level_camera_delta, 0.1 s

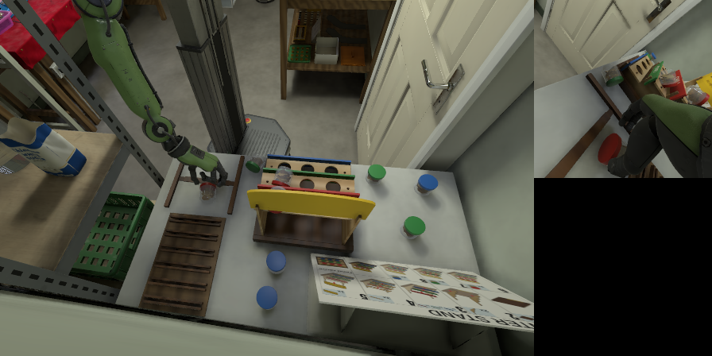R -222 683 409, -9 95 -29, 100 9 -1, 56, tips 15 11 124, 24 82 126, 6 82 125, -10 40 66. Base. Camera 741, -5 85 52, 100 6 0

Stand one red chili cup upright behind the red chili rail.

R502498500503514504501t499500499i500500500m500500500r500500500 B500500500
